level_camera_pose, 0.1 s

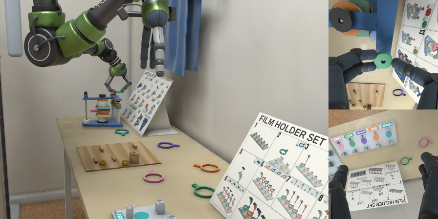R -22 79 816, -1 100 0, -21 -1 98, 126, tips 0 -75 146, 12 74 147, -12 74 147. L -225 312 1763, 0 100 0, 94 0 33, 23, tips 0 22 129, 12 -18 131, -12 -18 131. Base. Camera 481, 1 22 98, 100 -3 0
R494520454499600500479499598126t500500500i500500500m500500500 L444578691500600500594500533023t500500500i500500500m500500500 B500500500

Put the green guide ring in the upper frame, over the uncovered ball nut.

R495520454 L444579691500600500594500533008t500497499i500503499m500502499
